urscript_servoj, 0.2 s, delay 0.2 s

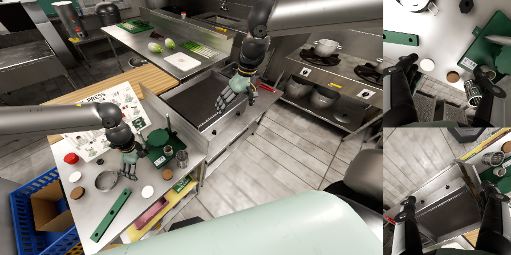R joints -42 138 42 107 -69 29 56, 514 -302 332, 0 0 -100, 0 100 0, 126, tips 0 -75 145, 23 74 147, 0 74 147, -23 74 147. L joints 95 33 -112 114 -71 -4 -46, 450 148 129, 0 1 -100, 82 -57 -1, 114, tips 0 64 145, 23 -64 147, 0 -67 147, -23 -64 147. Torso joints 855. Base. Camera 130 -20 727, 61 -15 -78, -24 -97 0
servoj([-0.7269, 2.4037, 0.7373, 1.8727, -1.2055, 0.5024, 0.9728]) # right
rq_move(0) # right
set_thumb([0.000, -0.075, 0.145]) # right
set_index([0.023, 0.074, 0.147]) # right
set_middle([0.000, 0.074, 0.147]) # right
set_ring([-0.023, 0.074, 0.147]) # right
servoj([1.6650, 0.5835, -1.9619, 1.9896, -1.2336, -0.0655, -0.7952]) # left
rq_move(24) # left
set_thumb([0.000, 0.064, 0.145]) # left
set_index([0.023, -0.064, 0.147]) # left
set_middle([0.000, -0.067, 0.147]) # left
set_ring([-0.023, -0.064, 0.147]) # left
set_torso([0.855])
set_base([0.000, 0.000, 0.0000])

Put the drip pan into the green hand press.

servoj([-0.7308, 2.4037, 0.7366, 1.8734, -1.2027, 0.4980, 0.9743]) # right
servoj([1.6473, 0.8602, -2.0589, 1.9427, -1.1586, -0.0993, -0.9938]) # left
rq_move(1) # left
set_thumb([0.000, 0.073, 0.146]) # left
set_index([0.023, -0.071, 0.147]) # left
set_middle([0.000, -0.072, 0.147]) # left
set_ring([-0.023, -0.071, 0.147]) # left
set_torso([0.858])
set_base([0.000, 0.000, -0.0003])
